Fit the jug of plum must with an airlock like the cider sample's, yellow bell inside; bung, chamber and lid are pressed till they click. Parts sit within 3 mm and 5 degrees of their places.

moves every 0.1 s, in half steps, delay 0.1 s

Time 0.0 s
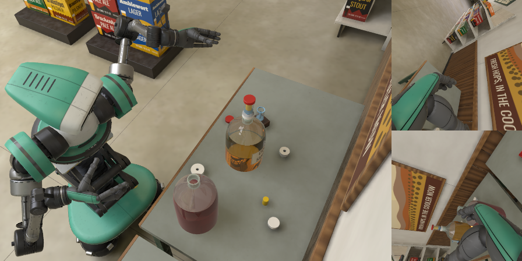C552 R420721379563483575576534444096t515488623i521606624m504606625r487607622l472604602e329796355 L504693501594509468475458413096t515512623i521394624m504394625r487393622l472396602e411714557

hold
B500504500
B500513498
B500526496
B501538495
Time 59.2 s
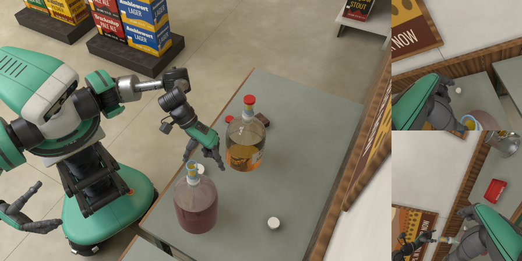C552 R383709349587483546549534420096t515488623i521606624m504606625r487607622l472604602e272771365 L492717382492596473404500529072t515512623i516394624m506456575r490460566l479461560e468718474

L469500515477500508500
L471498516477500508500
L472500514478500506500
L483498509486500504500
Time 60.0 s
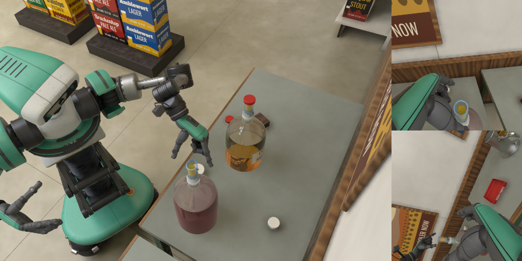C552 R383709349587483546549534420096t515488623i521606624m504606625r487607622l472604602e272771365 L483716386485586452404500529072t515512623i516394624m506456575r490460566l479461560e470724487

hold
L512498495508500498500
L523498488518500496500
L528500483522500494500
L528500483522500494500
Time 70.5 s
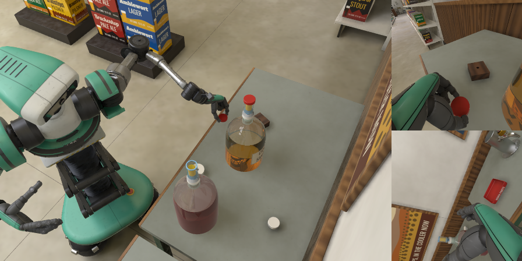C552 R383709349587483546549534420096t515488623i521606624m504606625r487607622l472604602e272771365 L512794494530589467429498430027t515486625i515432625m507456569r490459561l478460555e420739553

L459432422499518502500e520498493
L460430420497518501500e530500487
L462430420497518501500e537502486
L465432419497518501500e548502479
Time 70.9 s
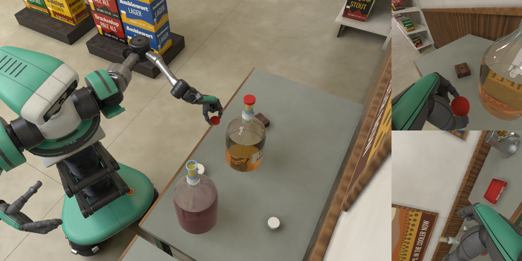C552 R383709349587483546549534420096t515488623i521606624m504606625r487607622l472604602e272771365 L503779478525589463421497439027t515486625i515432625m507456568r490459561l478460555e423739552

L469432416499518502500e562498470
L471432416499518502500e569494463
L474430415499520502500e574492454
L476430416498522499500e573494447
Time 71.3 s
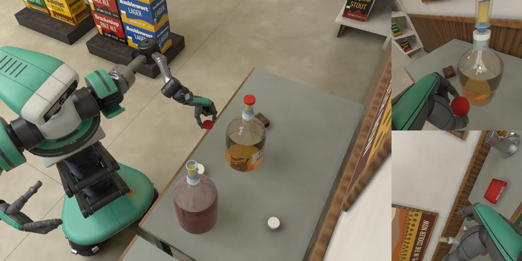C552 R383709349587483546549534420096t515488623i521606624m504606625r487607622l472604602e272771365 L496764460519589459414496450027t515486625i515432625m507456568r490459561l478460555e436738546

L479428415498522499500
L481430414498522499500
L487432413498522499500
L489430412498524499500
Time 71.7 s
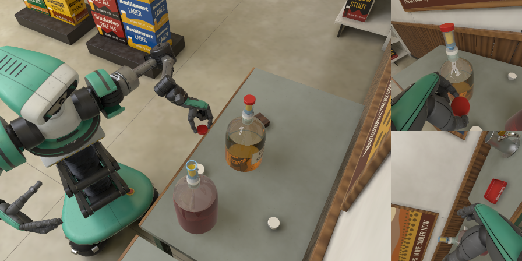C552 R383709350587483546549534420096t515488623i521606624m504606625r487607622l472604602e272771365 L491749442513589456407496464027t515486625i515432625m507456568r490459561l478460555e451736534

L489430412498526499500
L491430413499526497500
L493430414497528496500
L494432412497530496500
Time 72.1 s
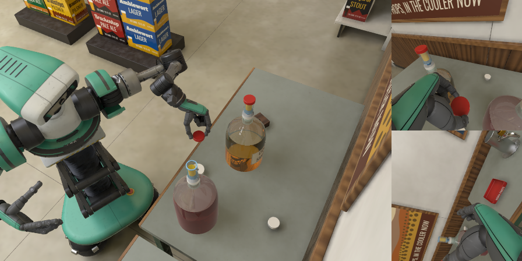C552 R383709349587483546549534420096t515488623i521606624m504606625r487607622l472604602e272771365 L489736426506589455402496479027t515486625i515432625m507456568r490459561l478460555e463732516

L494432412497530496500e524472420
Re499498502 L493440418499528497500e516468429
L493448430499526497500
L494462444499520497500
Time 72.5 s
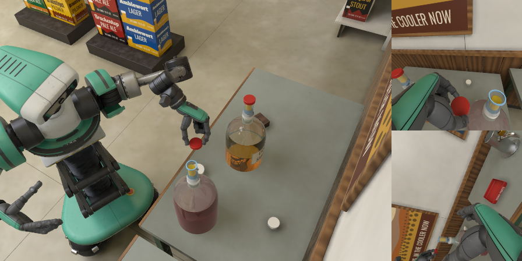C552 R383709349587483546549534420096t515488623i521606624m504606625r487607622l472604602e272771366 L487721405497589454400498503027t515486625i515432625m507456568r490459561l478460555e469725499

L495472460497516498500
L497486480
L498494495498502499500
hold
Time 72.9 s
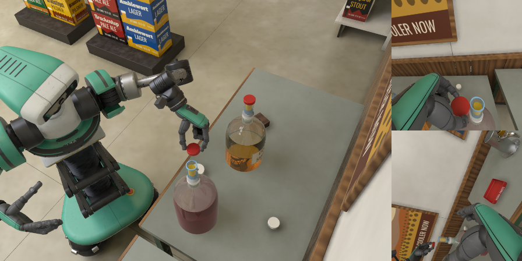C552 R383709349587483546549534420096t515488623i521606624m504606625r487607622l472604602e272771366 L486715396492588454401499515027t515486625i515432625m507456568r490459561l478460555e470723492

hold
L497502480
L495504460
L492508452
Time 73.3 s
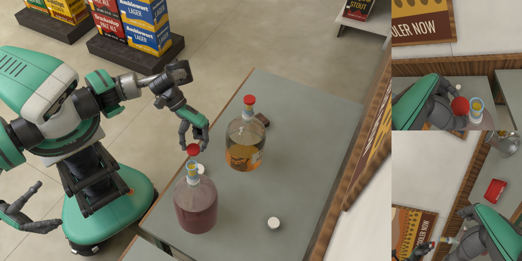C552 R383709349587483546549534420096t515488623i521606624m504606625r487607622l472604602e272771366 L485714394493588454401500515027t515486625i515432625m507456568r490459561l478460555e470722490

L494510458
L497510473
L498510487498500499500
L499510497
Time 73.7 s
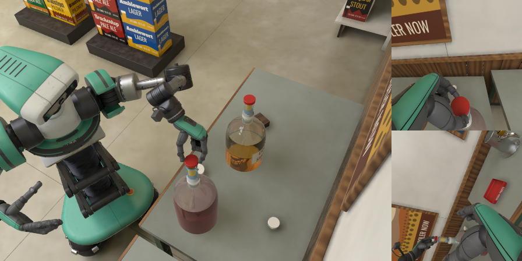C552 R383709349587483546549534420096t515488623i521606624m504606625r487607622l472604602e272771366 L484717386493588454401500515027t515486625i515432625m507456568r490459561l478460555e470722483

L500510500
L500508500
L500508500
L503506502
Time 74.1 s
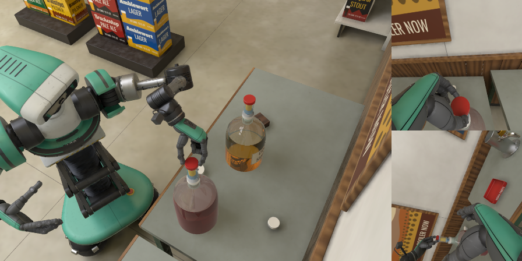C552 R383709349587483546549534420096t515488623i521606624m504606625r487607622l472604602e272771366 L484719385493588453401500515027t515486625i515432625m507456568r490459561l478460555e470722484

L504504500
L501504503
L497504505t499493499i501504500
L495502504
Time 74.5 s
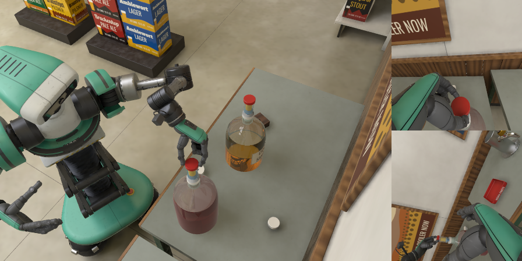C552 R383709349587483546549534420096t515488623i521606624m504606625r487607622l472604602e272771366 L484720385493588453401500515027t516486625i515433625m507456568r490459561l478460555e470723485

L494500499
L498502495
L501502494
L503502499
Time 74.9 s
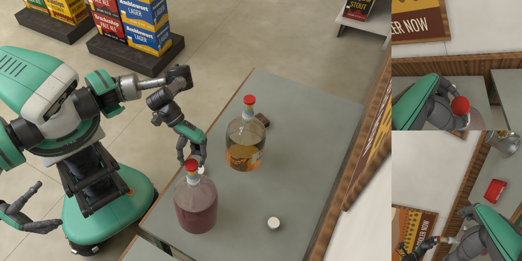C552 R383709349587483546549534420096t515488623i521606624m504606625r487607622l472604602e272771366 L484721385493588453401500515026t515485624i515431626m507456568r490459561l478460555e470723485

hold
L501500503
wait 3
Lt500497500i500503499
L500498500t499500500i500501500
Lt500501500i500499500
L500498500t500502500i500498500
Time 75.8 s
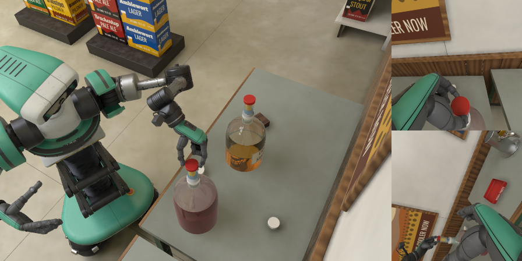C552 R383709349587483546549534420096t515488623i521606624m504606625r487607622l472604602e272771366 L484721385493588453401500515027t514486624i515431626m507456568r490459561l478460555e470723485

Lt500502500i500497500
L500496500t500503500i500497500
L500494500t500507500i500488500m500500502r500500502l500500502
L500490500502500501500t501505500m500500504
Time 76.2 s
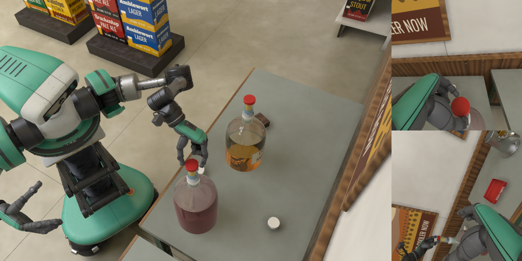C552 R383709349587483546549534420096t515488623i521606624m504606625r487607622l472604602e272771366 L484720385493588453401500515032t514489624i515428626m507456568r490459561l478460555e470723485

L500484500509500500500t501502500m500500505r500501503
L505480496518500496500t501498500r500500502l500500502
L517480491528500495500t500496500r500500502
L526484487535500494500r500500502
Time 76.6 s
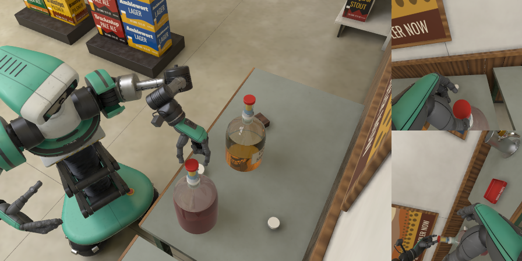C552 R383709349587483546549534420096t515488623i521606624m504606625r487607622l472604602e272771366 L485718385493591459401500515040t515492624i515418626m507456573r490460564l478460557e470721481

L527494488532500495500l501500501
L523504492525500496500
L514512496515500497500
L504516500m499500501l500501501
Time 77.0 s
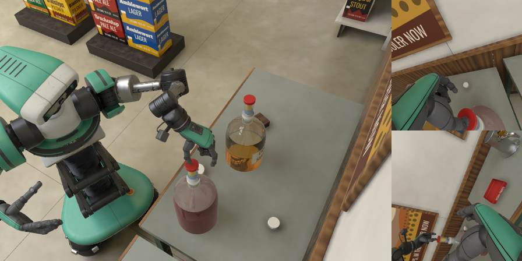C552 R383709349587483546549534420096t515488623i521606624m504606625r487607622l472604602e272771366 L491717384496598482401499516037t515489624i515418626m507456574r490460566l479460559e467715470

L500518500
L500522500
L501530498
L504534497
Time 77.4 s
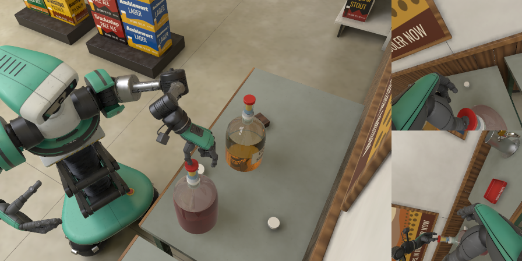C552 R382709350587483546549534420096t515488623i521606624m504606625r487607622l472604602e272771366 L490718384497598482401499515036t516488624i515418626m506456574r490460566l478461559e467715469

L505538496
L505540496t497502501
L506530494t496503501
L507518492
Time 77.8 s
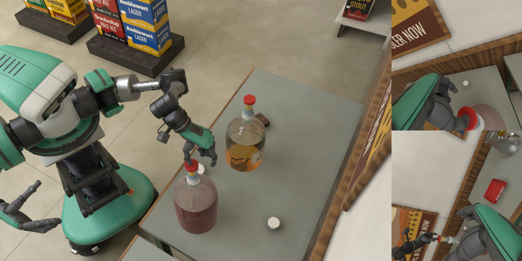C552 R382709350587483546549534420096t515488623i521606624m504606625r487607622l472604602e272771366 L490718384495598482401498516034t518486624i515418626m506456574r490460566l478461559e467716470

L506500494t495505501
L502484497
L491482504491498495500t496503501
L479488509480498498500t500499500
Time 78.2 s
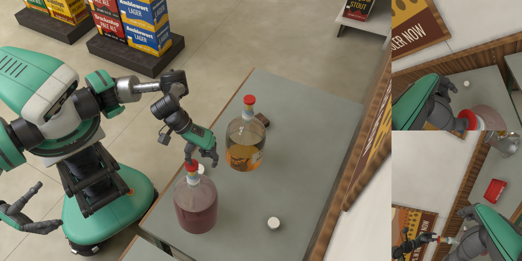C552 R383709349587483546549534420096t515488623i521606624m504606625r487607622l472604602e272771365 L491717383496598483401498515039t513491625i515418626m506456574r490460566l478461559e467715468

L475498511477500501500t502498500
L479504509477500504500
L483508506477500504500
L483512506479502504500
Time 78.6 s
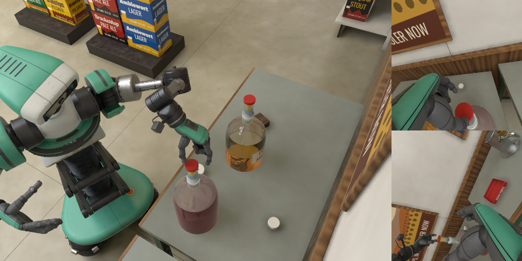C552 R383709350587483546549534420096t515488623i521606624m504606625r487607622l472604602e272771366 L486716385495595469401500515037t514489625i515418626m506456574r490460566l478461559e469718475

L484514507480502503500
L487516507480500503500
L491518504487500502500
L496520503
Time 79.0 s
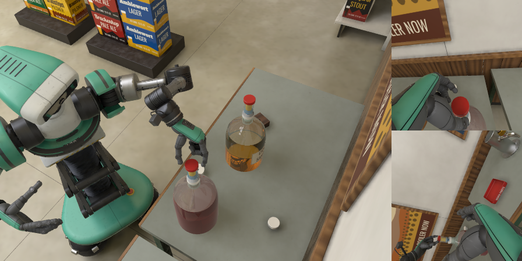C552 R383709349587483546549534420096t515488623i521606624m504606625r487607622l472604602e272771366 L483719386493588454401500515037t515489625i515418626m506456574r490460566l478461559e470723483

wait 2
L500500500
hold
Lt500499500i500502500
Lt500497500i500504500
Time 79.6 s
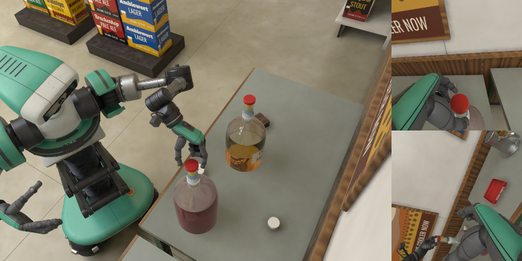C552 R383709349587483546549534420096t515488623i521606624m504606625r487607622l472604602e272771366 L482722386493588453401500516037t515489625i515418626m506456574r490460566l478461559e470724485

L500502500
Lt500497500i500505500
Lt500496500i500505500
Li500506500
Lt500496500i500506500
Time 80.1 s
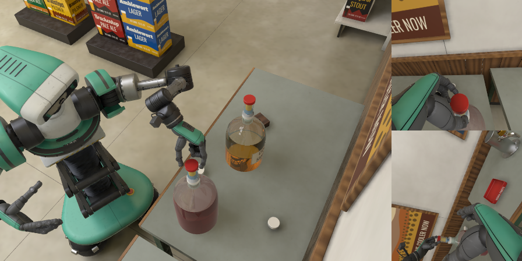C552 R383709349587483546549534420096t515488623i521606624m504606625r487607622l472604602e272771366 L482722386493588454401500516032t515486625i515423626m506456574r490460566l478461559e470724485

Lt500495500i500507500
Lt500495499i500501499
Lt500495499
Li500508498m500500499
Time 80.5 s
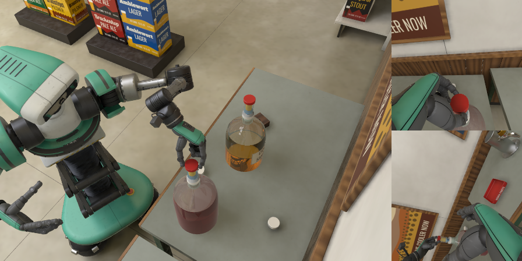C552 R383709349587483546549534420096t515488623i521606624m504606625r487607622l472604602e272771366 L483722386493588454401500515025t515481625i515426626m506456574r490460566l478461559e470724485

Li500510499m501500497r500499498l501500498
Lr500500497
Li501508499m500500497l501500497
Lm500500497r500500497
Ll500499498
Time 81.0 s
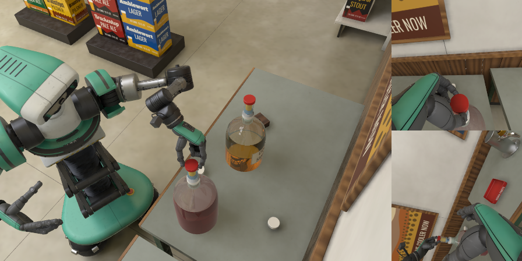C552 R383709349587483546549534420096t515488623i521606624m504606625r487607622l472604602e272771366 L483722385493588454401500516024t515481624i515428626m506456571r490460563l479461557e470724485

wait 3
L499496502
hold
L497494501
L497492501
hold
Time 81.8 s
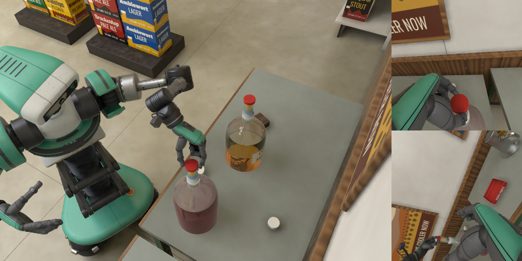C552 R383709349587483546549534420096t515488623i521606624m504606625r487607622l472604602e272771366 L483722385493588454401500515024t514481624i515428626m506456569r490459561l479460555e470724485

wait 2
Lt501498500i500503500
L499498502t500501500i500501500
Li500499500
Lt500502500i500499500
L499498502t500502500i500498500
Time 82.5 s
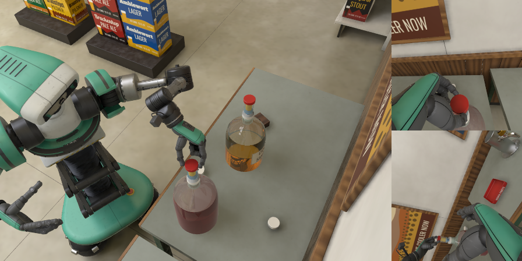C552 R383709349587483546549534420096t515488623i521606624m504606625r487607622l472604602e272771366 L483721385493588453401500516026t514482624i515426626m506456569r490459561l479460555e470724485

L498494503t500503500i500497500
L501484510t500508500i500490499m500500502r500500502l500500501
L504478523t501513500i500487499m500500504l500500502
L510488549t501516500i500484500
